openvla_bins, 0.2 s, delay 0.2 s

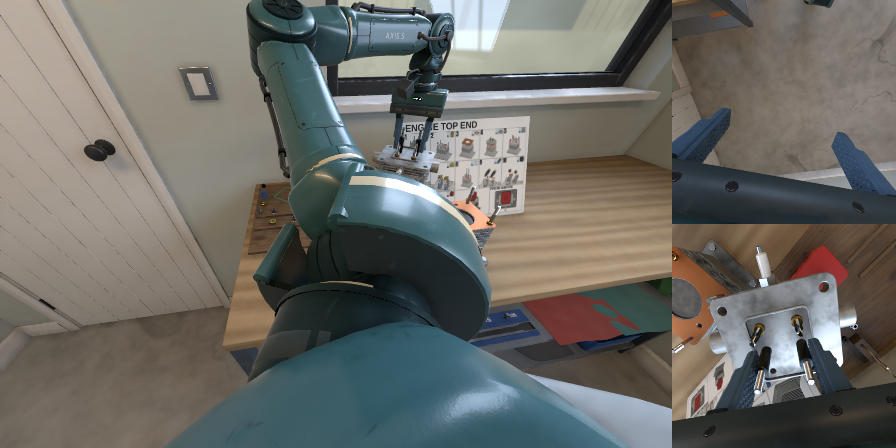R 182 -197 558, 1 76 65, -91 -27 32, 52. L -459 200 120, 0 77 64, -22 63 -75, 110. Base. Head -77 40. Camera 454, 0 -77 -64

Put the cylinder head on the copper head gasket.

152 144 114 129 101 106 97 128 128 128 128 128 128 255 128 128 128 128 128
